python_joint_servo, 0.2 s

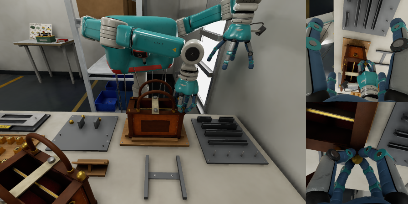R joints 96 11 -86 45 101 -83 17, 552 -6 995, 0 -1 -100, 82 57 -1, 12, tips 0 -12 123, 13 0 123, 0 13 124, -13 0 123. L joints 105 43 -83 67 -71 95 78, 549 173 1160, 0 0 -100, 84 54 0, 126, tips 0 72 124, 73 0 123, 0 -73 124, -73 0 123. Torso joints 493. Base. Camera 928 -299 1306, -78 34 -53, 39 92 3
right.servo_j([1.668, 0.200, -1.500, 0.791, 1.766, -1.447, 0.292])
right.gripper.move(0.012)
right.move_thumb(0.000, -0.012, 0.123)
right.move_index(0.013, 0.000, 0.123)
right.move_middle(0.000, 0.013, 0.124)
right.move_ring(-0.013, 0.000, 0.123)
left.servo_j([1.832, 0.754, -1.451, 1.167, -1.231, 1.654, 1.356])
left.gripper.move(0.126)
left.move_thumb(0.000, 0.072, 0.124)
left.move_index(0.073, 0.000, 0.123)
left.move_middle(0.000, -0.073, 0.124)
left.move_ring(-0.073, 0.000, 0.123)
torso.move(0.493)
base.move(0.000, 0.000, 0.000)

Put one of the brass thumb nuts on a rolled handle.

right.servo_j([1.671, 0.197, -1.517, 0.788, 1.780, -1.439, 0.378])
right.gripper.move(0.000)
right.move_thumb(0.000, 0.000, 0.117)
right.move_index(-0.002, 0.000, 0.115)
right.move_middle(0.000, -0.006, 0.113)
right.move_ring(0.004, 0.000, 0.114)
left.servo_j([1.833, 0.754, -1.450, 1.166, -1.230, 1.656, 1.355])
left.move_index(0.072, 0.000, 0.124)
left.move_middle(0.000, -0.072, 0.124)
left.move_ring(-0.072, 0.000, 0.123)
torso.move(0.492)
